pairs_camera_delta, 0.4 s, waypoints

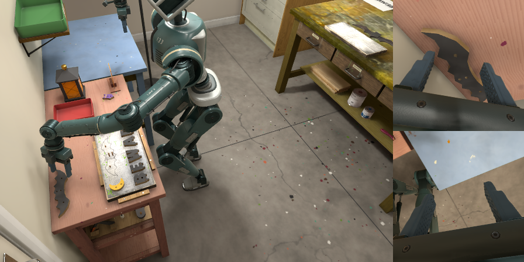R -411 -600 1605, -1 67 74, -19 -73 65, 70. L -561 168 1155, -9 83 55, 95 24 -22, 66. Base. Camera 1027, 1 -67 -74

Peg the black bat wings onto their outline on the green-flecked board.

R: position x=+0 y=+0 z=+1 | L: position x=-8 y=+16 z=-1 rotation rx=-1.2 ry=-2.5 rz=-0.8 | base forward=+0 left=+0 turn_left=+0.0
